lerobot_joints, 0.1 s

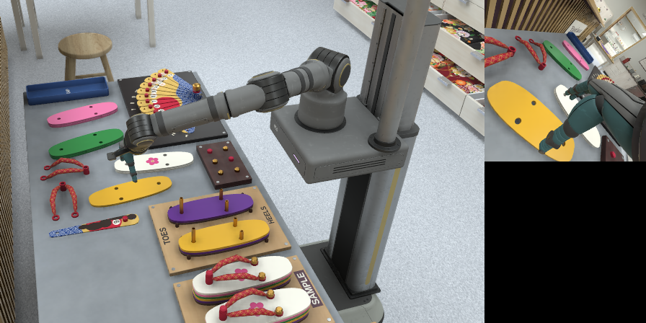R joints 143 -79 120 53 22 67 87, 616 6 72, 0 -2 -100, 13 -99 2, 81, tips 12 -11 103, 18 89 104, 3 90 105. Torso joints 589. Base. Camera 738 1208 984, -28 -75 -60, -95 31 5
{"j1.pos": 143.4, "j2.pos": -79.2, "j3.pos": 120.3, "j4.pos": 53.0, "j5.pos": 22.3, "j6.pos": 66.8, "j7.pos": 87.3, "grip.pos": 100, "thumb_x.pos": 12.4, "thumb_y.pos": -10.9, "thumb_z.pos": 103.1, "index_x.pos": 17.6, "index_y.pos": 89.0, "index_z.pos": 104.3, "middle_x.pos": 3.1, "middle_y.pos": 89.7, "middle_z.pos": 105.1, "t1.pos": 588.8, "forward.pos": 0.0, "left.pos": 0.0, "turn_left.pos": 0.0}

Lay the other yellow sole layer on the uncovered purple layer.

{"j1.pos": 143.5, "j2.pos": -79.6, "j3.pos": 120.4, "j4.pos": 52.8, "j5.pos": 22.4, "j6.pos": 66.5, "j7.pos": 87.6, "grip.pos": 100, "thumb_x.pos": 12.5, "thumb_y.pos": -10.9, "thumb_z.pos": 103.2, "index_x.pos": 17.5, "index_y.pos": 89.1, "index_z.pos": 104.5, "middle_x.pos": 3.2, "middle_y.pos": 89.8, "middle_z.pos": 105.1, "t1.pos": 588.8, "forward.pos": 0.0, "left.pos": 0.0, "turn_left.pos": 0.0}
